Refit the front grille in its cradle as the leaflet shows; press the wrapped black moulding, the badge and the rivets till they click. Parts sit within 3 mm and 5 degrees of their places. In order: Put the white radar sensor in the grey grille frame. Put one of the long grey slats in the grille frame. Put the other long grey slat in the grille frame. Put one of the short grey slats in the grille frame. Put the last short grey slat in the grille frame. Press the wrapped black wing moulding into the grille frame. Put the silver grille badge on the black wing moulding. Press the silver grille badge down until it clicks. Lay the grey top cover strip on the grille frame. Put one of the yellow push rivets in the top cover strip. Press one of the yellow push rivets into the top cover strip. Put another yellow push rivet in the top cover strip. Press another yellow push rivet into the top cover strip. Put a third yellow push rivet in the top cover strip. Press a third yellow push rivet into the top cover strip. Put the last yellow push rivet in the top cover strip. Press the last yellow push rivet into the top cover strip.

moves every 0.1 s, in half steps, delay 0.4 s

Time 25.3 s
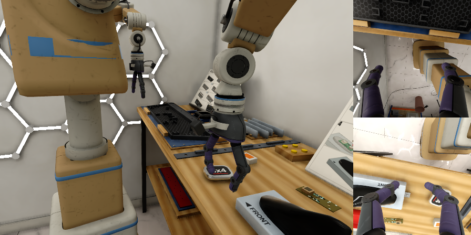C516 R529560351501600500452500588056t500463646i500536647e532462307 L456538489500600500548500412126t500575646i500426647e432444530

B518509579
B518509580
B518510581
B518510580
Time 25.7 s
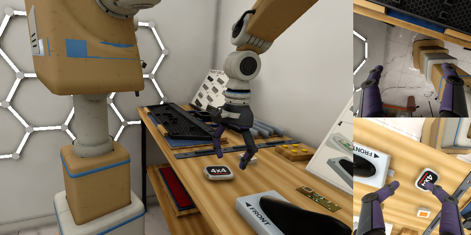C516 R539560375501600500438500578056t500463646i500536647e550462331 L444538498500600500562500422126t500575646i500426647e413444534

B517509577
B515508571
B515508566
B513507559
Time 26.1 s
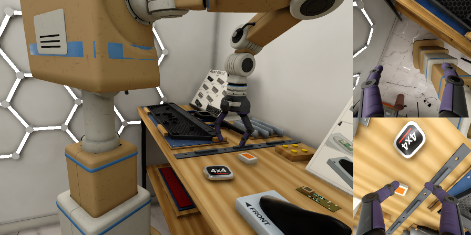C516 R548560413501600500419500559056t500463646i500536647e571462378 L423538506500600500581500441126t500575646i500426647e381444533

B511506551
B509504539
B507503529
B504502517
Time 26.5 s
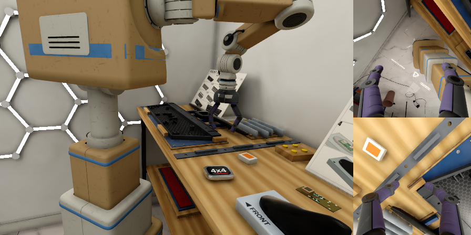C516 R547560439501600500410501543056t500463646i500536647e576462404 L408538509500600500590500457126t500575646i500426647e365444528

hold
hold
hold
hold
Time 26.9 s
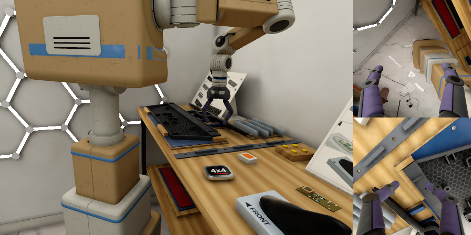C516 R544560458501600500405501531056t500463646i500536647e577462428 L397538509500600500595500469126t500575646i500426647e351444522

hold
hold
hold
R511496478500490500500e508510467
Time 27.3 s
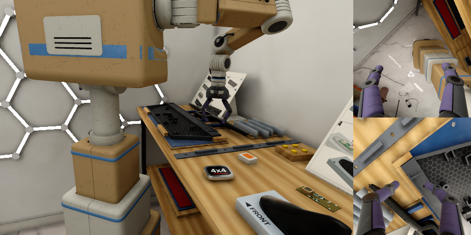C516 R544560458501600500405501531056t500463646i500536647e577462428 L397538509500600500595500469126t500575646i500426647e351444522

R530496454500480500500e512514428
R547496429500468500500
R557498412500460500500
R555498402500454500500
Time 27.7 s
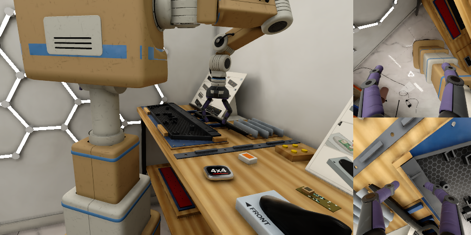C516 R544560459501600500405501531056t500463646i500536647e577462428 L397538509500600500595500469126t500575646i500426647e351444522

R551498398498452500500
R542498393498452500500e460504366
R534498391500452498500e447486378
R525498386500450498500e438476385
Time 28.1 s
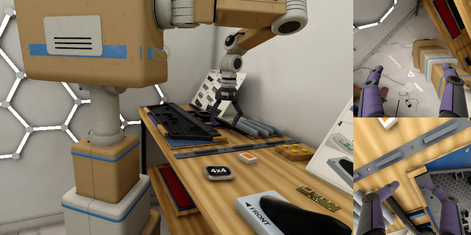C516 R553559445500600500401500510056t500463646i500536647e579465406 L397538509500600500595500469126t500575646i500426647e351444522

R512500397500456498500
R505514429500468498500
R501526460500482498500
R498522486
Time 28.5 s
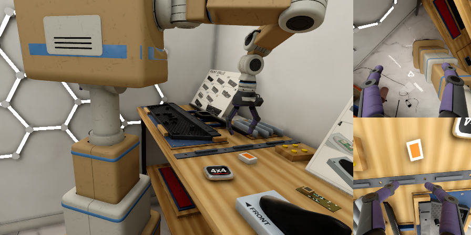C516 R563560420499600500404500471056t500463646i500536647e566465370 L397538509500600500595500469126t500575646i500426647e351444522

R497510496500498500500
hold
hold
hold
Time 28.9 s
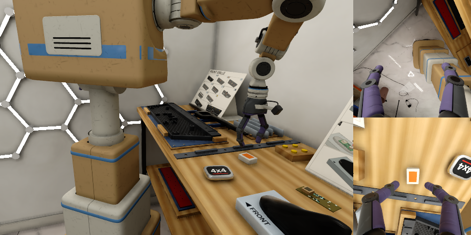C516 R564563408500600500411500454056t500463646i500536647e560464363 L397538509500600500595500469126t500575646i500426647e351444522

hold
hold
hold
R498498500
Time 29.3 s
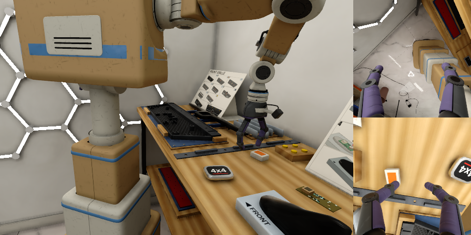C516 R564564407500600500412500453056t500463646i500536647e560464363 L397538509500600500595500469126t500575646i500426647e351444522

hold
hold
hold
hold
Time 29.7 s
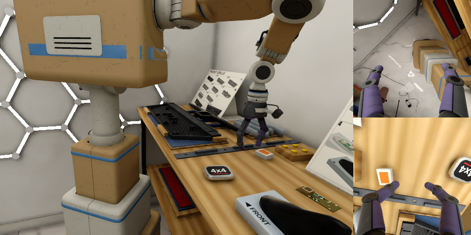C516 R564564407500600500412500453056t500463646i500536647e560464363 L397538509500600500595500469126t500575646i500426647e351444522

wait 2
R517496510
R539496523500498500500
R557498535500496498500
R564498538500496498500
R557496535
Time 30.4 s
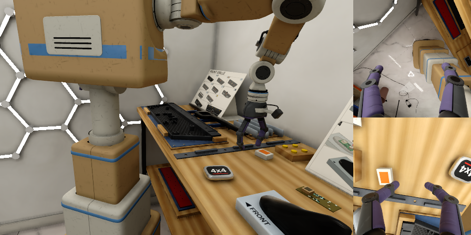C516 R565565407500600500412500453056t500463646i500536647e560464363 L397538509500600500595500469126t500575646i500426647e351444522

R541496523500498500500e518506530
R522496511e508510515
R506496503e503506504
hold
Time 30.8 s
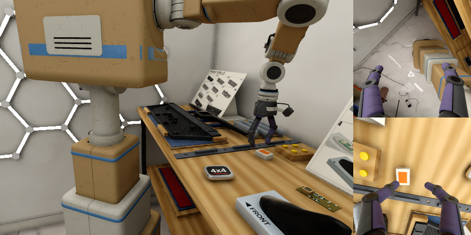C516 R577565415500600500413500451056t500463646i500536647e566464370 L397538509500600500595500469126t500575646i500426647e351444522

hold
R500520500
R504544501
R504548501500498498500
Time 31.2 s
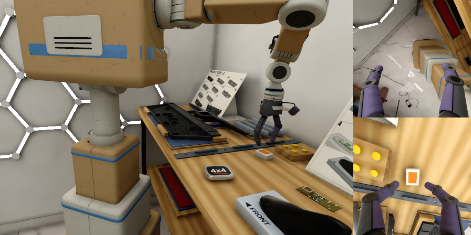C516 R581564417500600500413500450056t500463646i500536647e568466374 L397538509500600500595500469126t500575646i500426647e351444522

R500538500
R497520496
hold
hold
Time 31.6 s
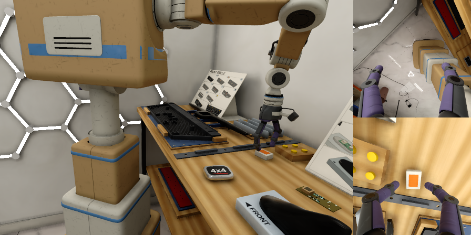C516 R582571418500600500413500450056t500463646i500536647e570466377 L397538509500600500595500469126t500575646i500426647e351444522

hold
R498498500t500505500i500495500
hold
Rt500505500i500495500
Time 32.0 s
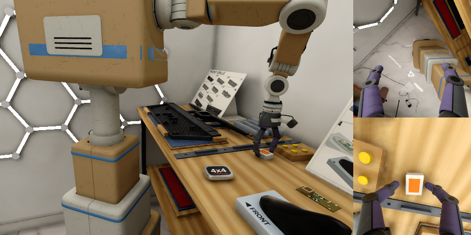C516 R582575417500600500414500450056t500463646i500536647e572467380 L397538509500600500595500469126t500575646i500426647e351444522

Rt500505500i500495500
Rt500505500i500495500
Rt500505500i500495500
Rt500505500i500495500
Rt500505500i500495500
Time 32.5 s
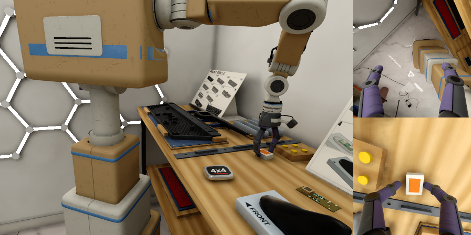C516 R582575417501600500414500450047t500468646i500532647e572467380 L397538509500600500595500469126t500575646i500426647e351444522

Rt500501500i500499500
Rt500510497i500484495
Rt500519492i500470487
Rt500527488i500461480
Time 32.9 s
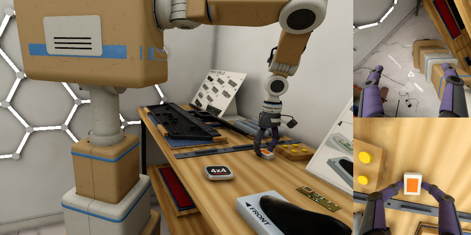C516 R582575417501600500414500450036t500474646i500527647e572467380 L397538509500600500595500469126t500575646i500426647e351444522

Rt500526489i500463482
Rt500526489i500462482
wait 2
R496470501
R493446505
R477432521500502500500
R458434544
R440456565500504500500
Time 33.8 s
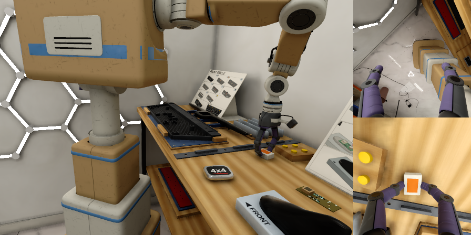C516 R582575417501600500414500450031t500476645i500524646e572467380 L397538509500600500595500469126t500575646i500426647e351444522

R428482580500504500500
R423496587498506500500
R423498585
R422496583500504500500
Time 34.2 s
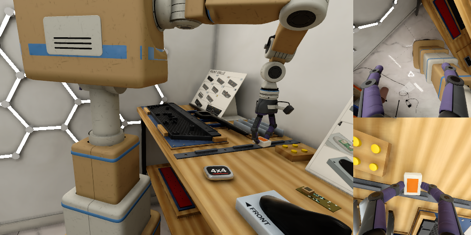C516 R578563422501600500413501450031t500476645i500524646e570465377 L397538509500600500595500469126t500575646i500426647e351444522

R421496587502506500500e512504634
R421496585e500498637
R423496587500506502500
R423498585500506502500
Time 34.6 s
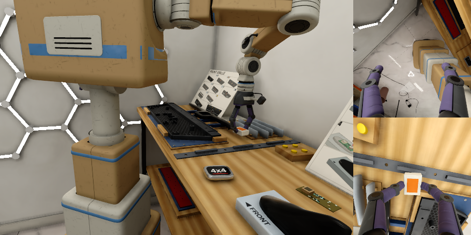C516 R563561440501600499412501453031t500476645i500524646e577466396 L397538509500600500595500469126t500575646i500426647e351444522

R421498585500506500500
R421496585
R421496587502504500500
R423496587502506500500e432490606
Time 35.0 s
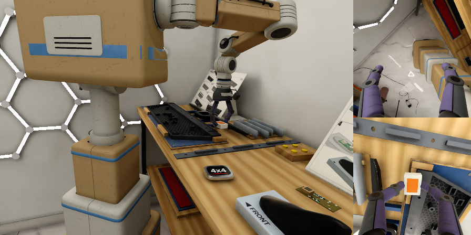C516 R548561459501600499410501456031t500476645i500524646e578467424 L397538509500600500595500469126t500575646i500426647e351444522

R423496585e423480601
R425496585500504500500e419488588
R425498585500506500500
R425498585
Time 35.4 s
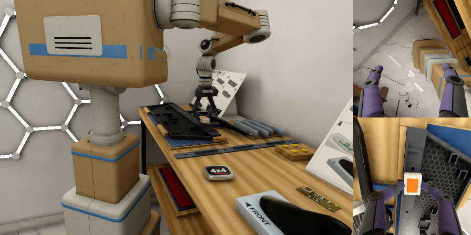C516 R532561477502600499409501460031t500476645i500524646e568468450 L397538509500600500595500469126t500575646i500426647e351444522

R424498583502504500500
R426496583502504500500
R432500576502504500500
R453514553
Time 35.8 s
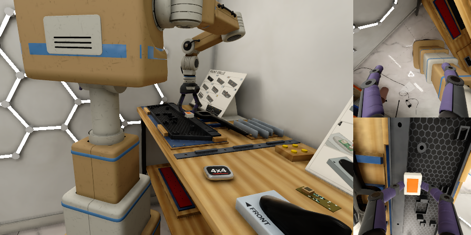C516 R516561496502600498407501463031t500476645i500524646e551466469 L396538509500600500595500469126t500575646i500426647e351444522

R475526528504502499500
R495520507
R502510500
R502502498
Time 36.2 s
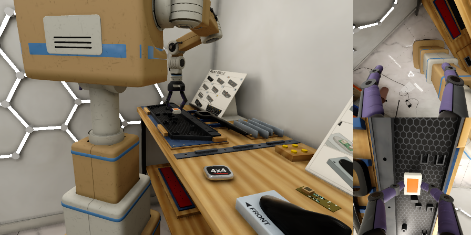C516 R501562514502600498406501466031t500476645i500524646e532468480 L396538509500600500595500469126t500575646i500426647e351444522

hold
hold
hold
hold
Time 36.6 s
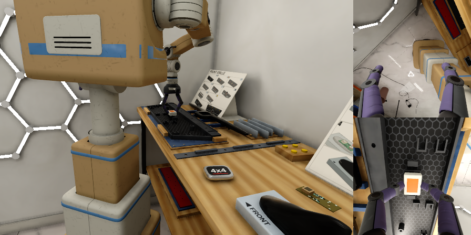C516 R497566518503600499406502467031t500476645i500524646e526471482 L396538509500600500595500469126t500575646i500426647e351444522

hold
R503496496
R505496493
hold
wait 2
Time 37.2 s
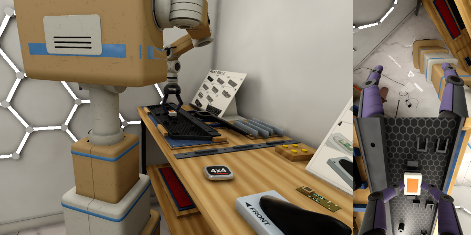C516 R497566518503600499406502467031t500476645i500524646e526471482 L396538509500600500595500469126t500575646i500426647e351444522

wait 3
R500496500
R501494504
R500500502500502500500
R500506500
R501510496
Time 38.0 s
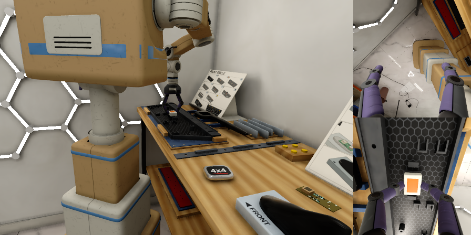C516 R498566517503600499406502467031t500476645i500524646e527471482 L396538509500600500595500469126t500575646i500426647e351444522

R501512496
R501512496
R502508498
R502508498
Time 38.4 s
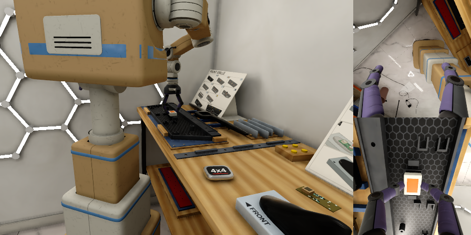C516 R497567518503600499405502468031t500476645i500524646e525472482 L396538509500600500595500469126t500575646i500426647e351444522

R501506496
R501502496
R501500496
hold
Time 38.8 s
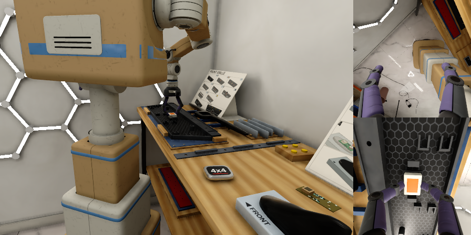C516 R497570518503600499405502468031t500476645i500524646e525474482 L396538509500600500595500469126t500575646i500426647e351444522

hold
Rt500514495i500480493
Rt500501500i500499500
Rt500498500i500502500
Rt500496500i500504500
Rt500490500i500510500
